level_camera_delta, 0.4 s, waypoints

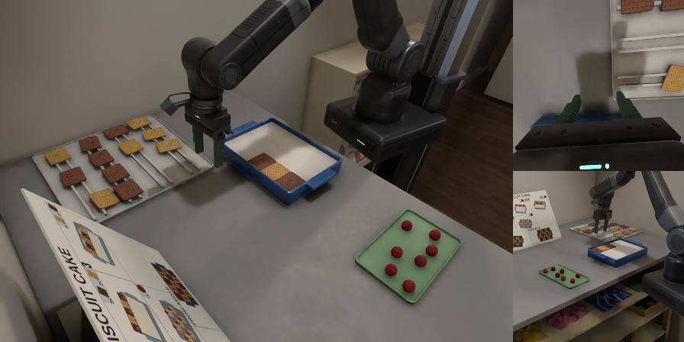R -94 486 639, -1 100 -7, -68 5 74, 66. Base. Camera 1419, 3 64 77, 100 -4 0

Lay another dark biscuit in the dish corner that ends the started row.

R343522453497500509500 B500500500
